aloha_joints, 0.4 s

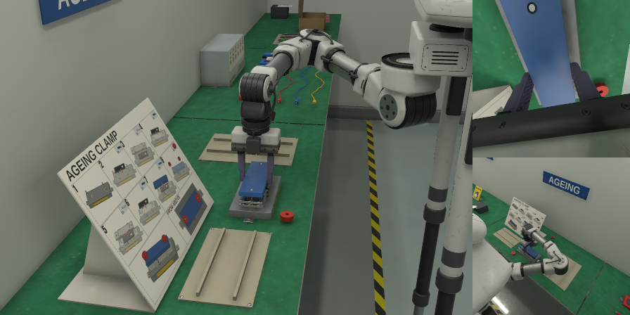R joints 52 100 -86 132 -79 86 -11, 581 92 65, 0 1 -100, -100 -1 0, 56. Torso joints 558. Base. Camera 361 1310 657, 20 -89 -40, -98 -21 -2
[0.909, 1.753, -1.497, 2.305, -1.384, 1.497, -0.186, 0.51, 0.558, 0.000, 0.000, 0.000]

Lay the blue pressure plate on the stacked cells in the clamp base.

[0.908, 1.745, -1.517, 2.309, -1.403, 1.488, -0.183, 0.40, 0.558, 0.000, 0.000, 0.000]
